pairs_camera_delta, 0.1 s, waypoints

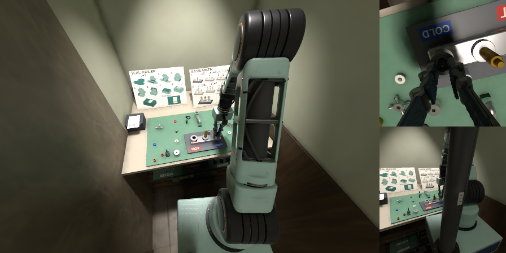R 174 29 789, 0 66 75, -98 15 -13, 19. Base. Camera 712, 0 -66 -75

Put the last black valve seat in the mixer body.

position x=+0 y=+4 z=+4 rotation rx=+0.0 ry=-0.1 rz=+0.1 grip=-10
